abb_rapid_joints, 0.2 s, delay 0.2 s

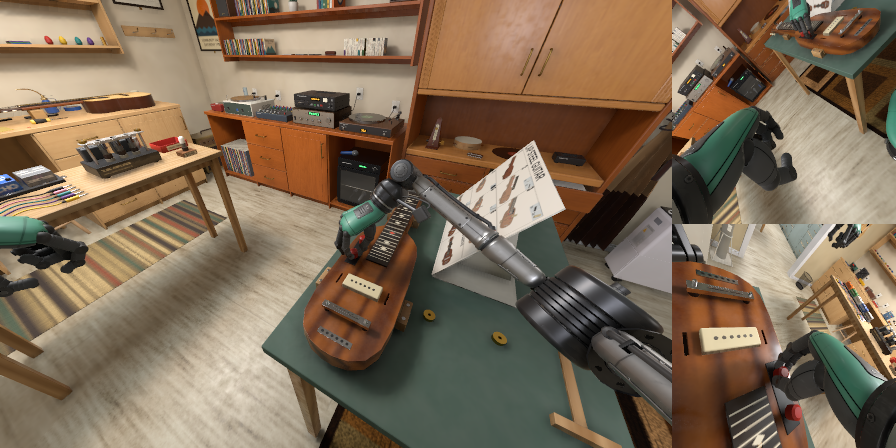R joints 69 21 -51 68 90 -88 -70, 538 -46 894, 4 4 -100, -27 96 3, 10, tips 17 33 124, 24 56 124, 6 60 125, -10 43 56, -22 42 51. L joints 98 108 -82 109 118 -71 -44, 364 449 1005, 0 0 -100, -73 68 0, 13, tips 17 -27 106, 17 -67 108, 6 -43 74, -10 -40 66, -21 -39 59. Torso joints 225. Base. Head 0 30. Camera 134 0 1293, 79 0 -61, 0 -100 0
T_ROB_R: MoveAbsJ [69.2,21.5,-50.8,67.9,90.2,-87.6,-70.2], vmax, fine, tool0;
T_ROB_R: g_MoveTo 9.6;
T_ROB_R: Set_thumb [16.8,33.3,124.2];
T_ROB_R: Set_index [23.8,56.3,124.3];
T_ROB_R: Set_middle [6.4,59.5,124.9];
T_ROB_R: Set_ring [-10.3,43.3,56.0];
T_ROB_R: Set_little [-21.8,41.6,51.1];
T_ROB_L: MoveAbsJ [98.0,107.7,-81.6,108.6,117.8,-70.8,-44.2], vmax, fine, tool0;
T_ROB_L: g_MoveTo 12.8;
T_ROB_L: Set_thumb [17.3,-27.3,106.4];
T_ROB_L: Set_index [17.2,-66.9,108.1];
T_ROB_L: Set_middle [6.3,-43.2,73.8];
T_ROB_L: Set_ring [-9.7,-39.9,66.1];
T_ROB_L: Set_little [-21.4,-39.0,59.4];
Set_torso [224.9];
Set_base [0.0,0.0,0.0];
Set_head [0.0,30.0];

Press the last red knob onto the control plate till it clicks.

T_ROB_R: MoveAbsJ [69.2,21.3,-50.9,67.7,90.1,-88.0,-70.0], vmax, fine, tool0;
T_ROB_R: g_MoveTo 0.0;
T_ROB_R: Set_thumb [22.5,80.9,94.3];
T_ROB_R: Set_index [19.0,34.4,113.3];
T_ROB_R: Set_middle [4.6,34.1,110.5];
T_ROB_R: Set_ring [-10.4,43.5,55.6];
T_ROB_R: Set_little [-21.3,41.4,51.3];
T_ROB_L: MoveAbsJ [98.0,107.6,-81.5,108.6,117.9,-70.9,-44.2], vmax, fine, tool0;
T_ROB_L: g_MoveTo 13.0;
T_ROB_L: Set_thumb [17.0,-27.6,106.4];
T_ROB_L: Set_index [17.1,-66.3,107.2];
T_ROB_L: Set_middle [6.3,-43.9,73.2];
T_ROB_L: Set_ring [-9.7,-40.0,66.3];
T_ROB_L: Set_little [-21.2,-39.0,59.9];
Set_base [0.1,0.0,0.0];
